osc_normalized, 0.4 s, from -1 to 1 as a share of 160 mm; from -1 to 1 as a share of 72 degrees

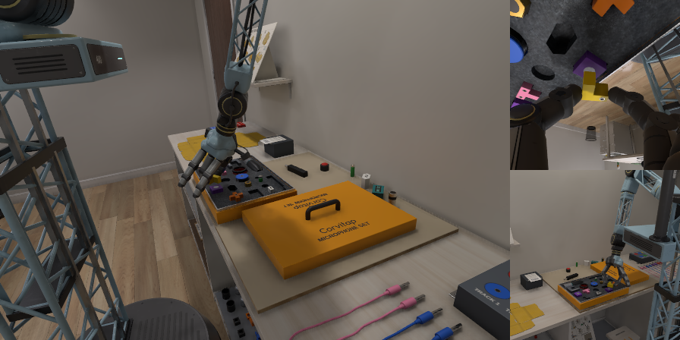R 373 146 868, -32 30 -90, -70 -71 0, 32, tips 0 -28 176, 30 113 165, 0 27 179, -30 113 166. Base. Camera 353 -745 1242, 17 91 -39, 97 -22 -9

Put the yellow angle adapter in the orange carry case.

[-0.055, 0.350, 0.002, -0.001, 0.000, 0.300, 0.77, 0.000, 0.000, 0.000, 0.000, 0.000, 0.000, 0.000, 0.000, 0.000, 0.000, 0.000, 0.000, 0.000, 0.000, 0.000]
